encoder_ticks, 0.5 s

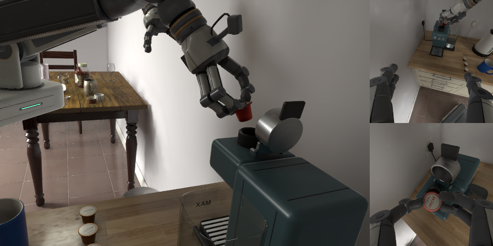R joints -11 105 262 -5 -63 114, 861 -34 289, 67 5 -74, -14 -97 -19, 27, tips 0 -23 130, 12 21 130, -12 22 130. L joints 28 114 41 46 -85 37, 583 252 338, 65 -47 -60, -57 -82 2, 126, tips 0 75 145, 12 -74 147, -12 -74 147. Torso joints 694. Camera 945 -504 423, -35 87 -34, 92 40 7
1925,3244,262,1993,1330,3341,27,0,-23,130,12,21,130,-12,22,130,2364,3350,41,2572,1079,2465,126,0,75,145,12,-74,147,-12,-74,147,694

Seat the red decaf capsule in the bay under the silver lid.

1928,3218,272,1994,1356,3341,12,0,-15,126,12,16,128,-12,17,129,2364,3350,41,2572,1079,2465,126,0,75,145,12,-74,147,-12,-74,147,694
